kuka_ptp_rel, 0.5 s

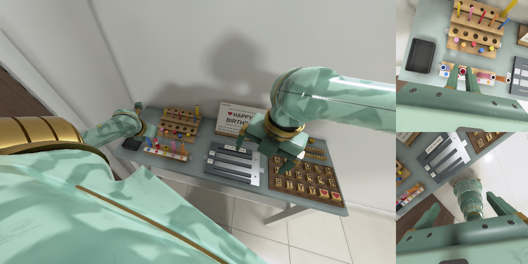R joints 100 9 -97 106 126 -99 126, 348 25 1130, 0 0 -100, 0 -100 0, 110. L joints -35 45 18 127 50 -78 -119, 308 453 953, 47 18 -87, 36 -93 0, 17. Torso joints 458. Base. Camera 93 45 1488, 50 36 -79, 59 -81 0

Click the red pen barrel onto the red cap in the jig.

R: PTP_REL {A1 0.05, A2 -0.01, A3 0.03, A4 -0.04, A5 0.08, A6 -0.04, A7 -0.02}
L: PTP_REL {A1 1.64, A2 -2.30, A3 -3.14, A4 -3.84, A5 -3.96, A6 3.82, A7 -2.79}
L: GRIP(0.0)
